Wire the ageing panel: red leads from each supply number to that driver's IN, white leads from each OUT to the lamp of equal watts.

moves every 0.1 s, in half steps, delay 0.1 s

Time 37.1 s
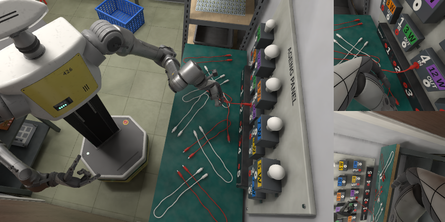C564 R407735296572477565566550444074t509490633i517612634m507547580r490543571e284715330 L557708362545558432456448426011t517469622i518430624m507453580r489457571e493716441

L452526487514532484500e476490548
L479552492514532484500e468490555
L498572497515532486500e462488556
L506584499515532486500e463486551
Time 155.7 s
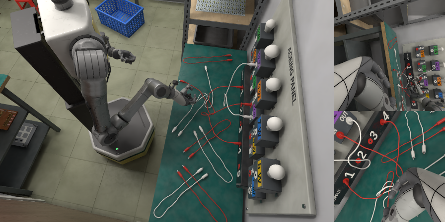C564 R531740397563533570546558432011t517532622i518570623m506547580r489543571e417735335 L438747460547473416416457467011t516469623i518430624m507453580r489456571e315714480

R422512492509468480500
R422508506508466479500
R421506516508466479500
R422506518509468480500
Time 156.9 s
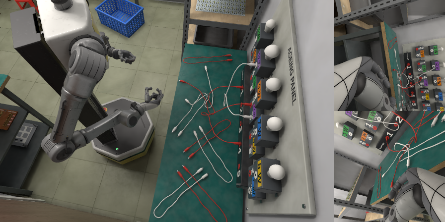C564 R474742406502498600596529499011t517532622i518570623m506547580r489543571e382707311 L438747460547473416416457467011t516469623i518430624m507453580r489456571e315714480

R426504525509468480500e518494480
R429504523509468480500e520498483
R434504522507470481500e522502486
R451504516506476487500
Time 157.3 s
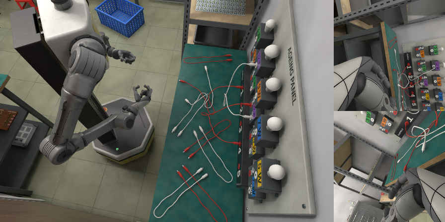C564 R458742411481493598597516520011t517532622i518570623m506547580r489543571e384706309 L438747460547473416416457467011t516469623i518430624m507453580r489456571e315714480

R471504511502484492500
R488504507
hold
hold
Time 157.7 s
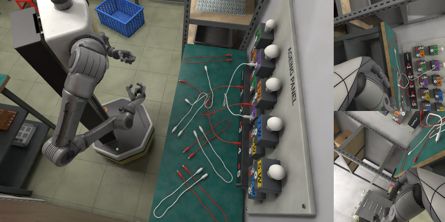C564 R450742413469492595594509532011t517532622i518570623m506547580r489543571e387706307 L438747460547473416416457467011t516469623i518430624m507453580r489456571e315714480

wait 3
R503500501
hold
hold
R501500502502500499500
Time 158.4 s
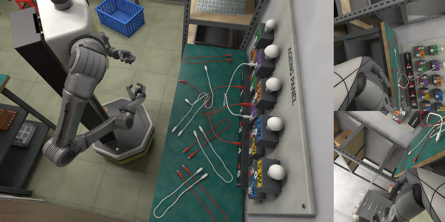C564 R450742413469493595594509532011t517532622i518570623m506547580r489543571e387706307 L438747460547473416416457467011t516469623i518430624m507453580r489456571e315714480

hold
R501500502500500500500
B500499496
B500497488
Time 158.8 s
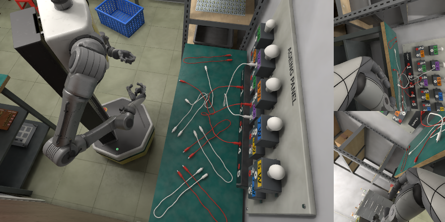C564 R450742413469492595594508532011t517532622i518570623m506547580r489543571e387706307 L438747460547473416416457467011t516469623i518430624m507453580r489456571e315714480

R502500499 B500494480
B500492472
B500490463
B499488456
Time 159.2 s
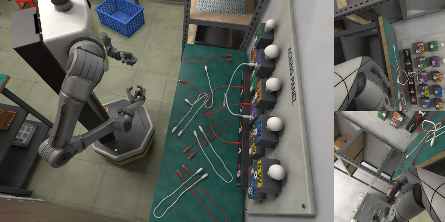C564 R451742408474492596596508527011t517532622i518570623m506547580r489543571e382706305 L441747455542473413414457472011t516469623i518430624m507453580r489456571e319714482

B499486449
B499485443
B499483437
B499481432
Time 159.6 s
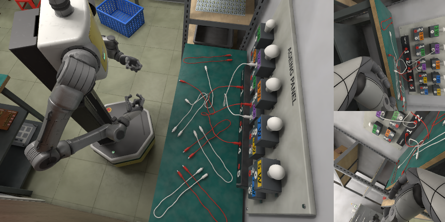C564 R450742391491492599599508509011t517532622i518570623m506547580r489543571e362706302 L449747440526473407411457488011t516469623i518430624m507453580r489456571e336714488

B499480427
B499480423
B498479421
B498478419
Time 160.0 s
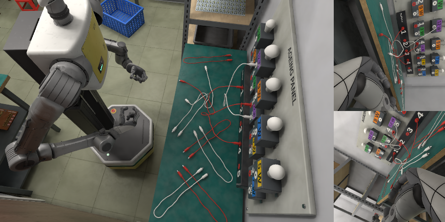C564 R446743370514492599599508487011t517532622i518570623m506547580r489543571e339706304 L455747418505473404410457508011t516469623i518430624m507453580r489456571e357714491

B498478418
B499478418
B499478419
B498478420
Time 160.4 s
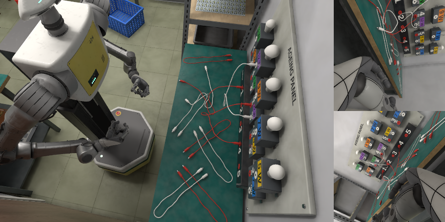C564 R435742349538492592592508463011t517532622i518570623m506547580r489543571e315706311 L456747393481473406415457530011t516469623i518430624m507453580r489456571e379714488

B498479423
B499480427
B499481431
B499483436
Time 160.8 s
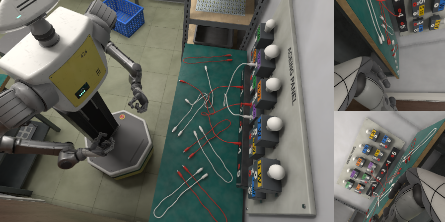C564 R422742334556492582583508445011t517532622i518570623m506547580r489543571e300706320 L452747372462473412423457547011t516469623i518430624m507453580r489456571e393714482

B499484442
B499486448
B499488454
B500490462
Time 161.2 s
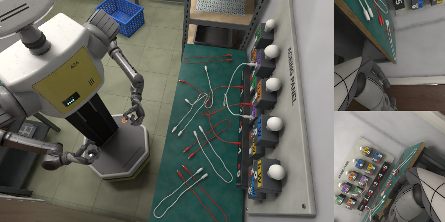C564 R408742322571492570570508429011t517532622i518570623m506547580r489543571e283706334 L444747354445473421434457561011t516469623i518430624m507453580r489456571e409714473

B500491470
B500494478
B500496486
hold
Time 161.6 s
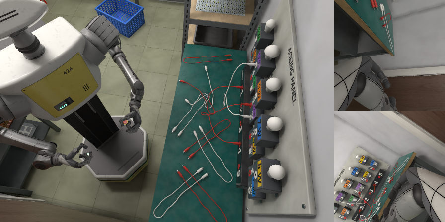C564 R401743318577492564564508424011t517532622i518570623m506547580r489543571e279706338 L440747347439473426439457566011t516469623i518430624m507453580r489456571e414714469

hold
hold
L512500509500504496500
L526498519499506491500
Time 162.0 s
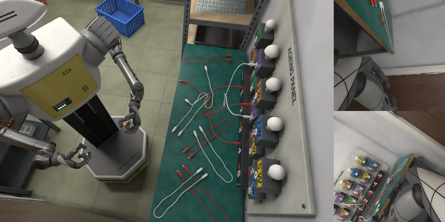C564 R400742318577492563564508423011t517532622i518570623m506547580r489543571e279706339 L440747346438473426439457567011t516469623i518430624m507453580r489456571e414714468

L548498536499512484500
L568496552501518476500
L580496561502520473500
L584496563499522472500
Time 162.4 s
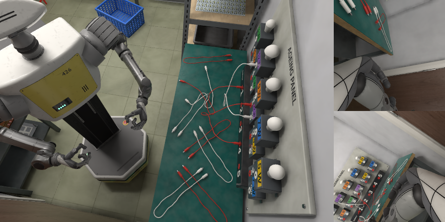C564 R400742318577492563564508423011t517532622i518570623m506547580r489543571e279706339 L451747356427484433441465573011t516469623i518430624m507453580r489456571e428712474

L582494564499524472500
L582494564501522471500
L581494563500522469500
L579494564498524471500
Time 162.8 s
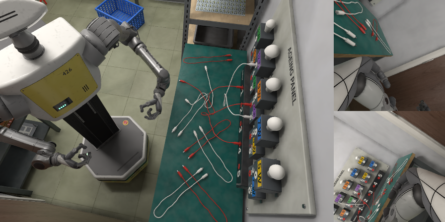C564 R401742318577492563564508423011t517532622i518570623m506547580r489543571e279706339 L469747371416502446448477582011t516469623i518430624m507453580r489456571e444708477

L579494564499522472500
L581494563501522471500
L578496562501524471500
L578494562501524471500
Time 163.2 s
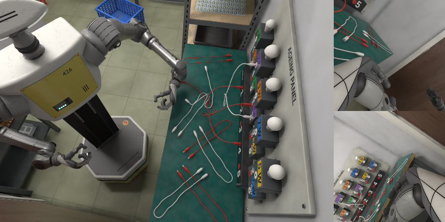C564 R401742318577492563564508423011t517532622i518570623m506547580r489543571e279706339 L486746386410521461458488590011t516469623i518430624m507453580r489456571e459703478

L579494564501522471500
L578496565500522469500
L575496564500524469500
L574494562503524470500
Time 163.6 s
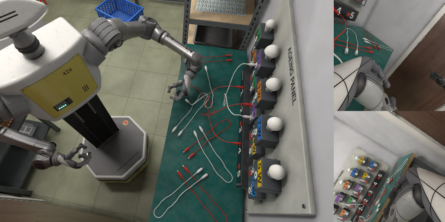C564 R401742318577492563564508423011t517532622i518570623m506547580r489543571e279706339 L504746401412541476472496596011t516469623i518430624m507453580r489456571e472698476

L576494561503524470500
L575496564503522470500
L569502566501522471500
L561512564502522473500
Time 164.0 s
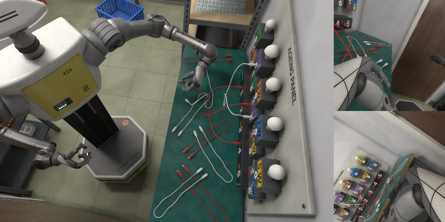C564 R401742318577492563564508423011t517532622i518570623m506547580r489543571e279706339 L519746414419558489486500599011t516469623i518430624m507453580r489456571e481694474

L544528564501520476500
L525542560502516480500e525484494
L512540546503510486500e520476502
L505528530504506491500e512486500
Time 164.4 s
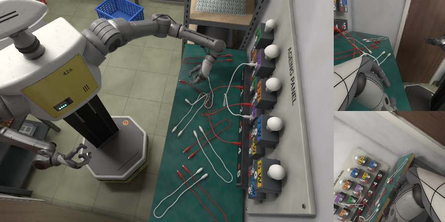C564 R401743318577492563564508423011t517532622i518570623m506547580r489543571e279706339 L530752429430571499500501600011t516469623i518430624m507453580r489456571e488691472

L500514512501504494500e504496500
L497504502
L497500499
hold
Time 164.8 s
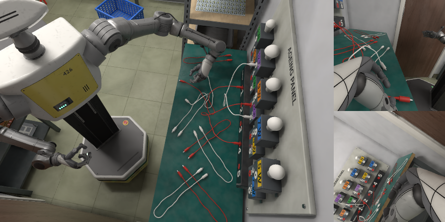C564 R401742318577492563564508423011t517532622i518570623m506547580r489543571e279706339 L531756433433574502503500600011t516469623i518430624m507453580r489456571e490689472

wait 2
L498500497
hold
L499500498
hold
L499498498
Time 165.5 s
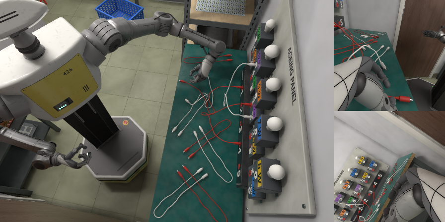C564 R401742318577492563564508423011t517532622i518570623m506547580r489543571e279706339 L531756432433574502503500600011t516469623i518430624m507453580r489456571e490689472

hold
L494500499500504500500
L487504498500510500500
L476508499500520500500
L466512498502530499500e508492497
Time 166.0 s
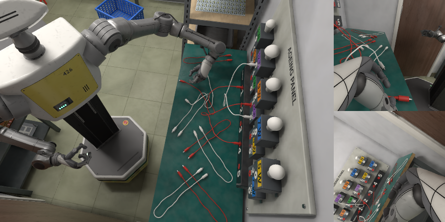C564 R401742318577492563564508423011t517532622i518570623m506547580r489543571e279706339 L529757433433574506509500600011t516469623i518430624m507453580r489456571e490690471

L460516496500534500500e513484499
L463518497500534500500e512488497
L472520496500526500500e514490496
L485524498500514500500e514494492
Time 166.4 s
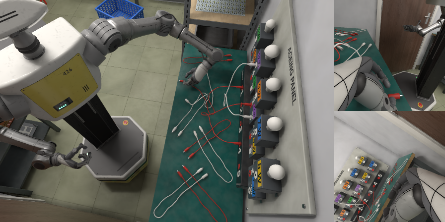C564 R401743318577492563564508423011t517532622i518570623m506547580r489543571e279706339 L522761433436574520530500595011t516469623i518430624m507453580r489456571e492688471

L493522500
L497518499
L499510498
L499502498
